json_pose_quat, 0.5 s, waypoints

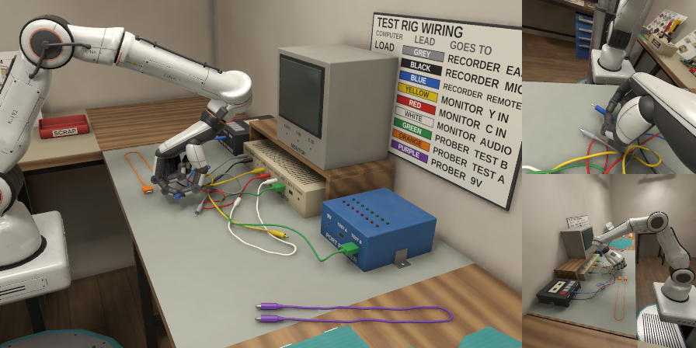R 460 -120 26, -14 -27 -95, -88 48 -1, 0, tips 25 55 154, 27 75 156, 10 62 92, -14 58 82, -30 58 75. Base. Camera 223 -1093 519, 39 83 -40, 90 -43 0
{"arm": {"position": [0.460, -0.120, 0.026], "rotation": [0.131, 0.504, -0.849, 0.082], "gripper": 0.000, "thumb": [0.025, 0.055, 0.154], "index": [0.027, 0.075, 0.156], "middle": [0.010, 0.062, 0.092], "ring": [-0.014, 0.058, 0.082], "little": [-0.030, 0.058, 0.075]}, "base": [0.000, 0.000, 0.000]}

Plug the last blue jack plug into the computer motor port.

{"arm": {"position": [0.464, -0.118, 0.039], "rotation": [0.133, 0.504, -0.849, 0.083], "thumb": [0.025, 0.060, 0.152], "index": [0.028, 0.071, 0.154], "middle": [0.010, 0.064, 0.089], "ring": [-0.014, 0.061, 0.079], "little": [-0.030, 0.059, 0.073]}}
